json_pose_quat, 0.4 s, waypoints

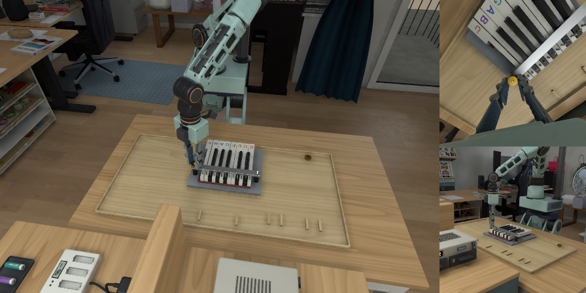R 499 24 86, 0 0 -100, 52 86 0, 24. Base. Camera 1160 208 779, -73 -10 -68, -15 99 0
{"arm": {"position": [0.499, 0.024, 0.086], "rotation": [0.002, 0.268, 0.963, 0.000], "gripper": 0.024}, "base": [0.000, 0.000, 0.000]}

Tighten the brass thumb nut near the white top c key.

{"arm": {"position": [0.498, 0.025, 0.086], "rotation": [0.000, -0.093, 0.996, 0.002], "gripper": 0.038}}
